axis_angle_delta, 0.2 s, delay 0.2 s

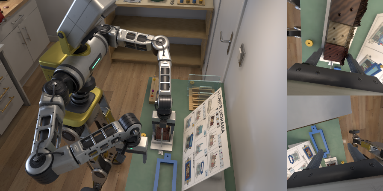R 378 -299 234, 0 -1 -100, -99 -14 0, 78. L 432 -17 69, 0 0 -100, 99 14 0, 78. Base. Camera 581 -750 1065, -23 67 -71, 96 30 -2

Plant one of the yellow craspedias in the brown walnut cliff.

right position: 0.0 0.0 0.0
left position: -2.2 3.3 5.8; rotation: 0.97 -0.23 -0.02 0.5
